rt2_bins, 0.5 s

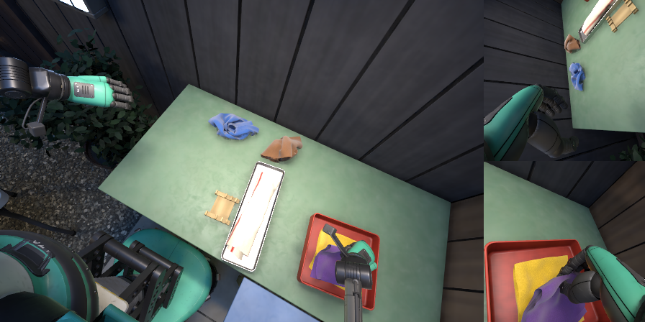R 433 -611 829, -2 0 -100, 78 -63 -2, 10, tips 12 46 121, 21 55 126, 4 85 125, -12 94 122, -27 94 107. L 467 196 1029, 44 23 -87, -46 89 1, 51, tips 15 -14 124, 21 -80 125, 4 -80 125, -13 -80 121, -27 -83 109. Base. Camera 238 -305 1560, 41 15 -90, 45 -89 5

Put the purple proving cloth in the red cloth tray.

0 143 130 114 131 131 125 255 128 128 128 128 128 128 128 128 128 128 128 128 128 128 128 128 128 128 128 128 128 119 128 128 128 128 128 128 128 128 128 128 128 128 128 128 128 128 128 128
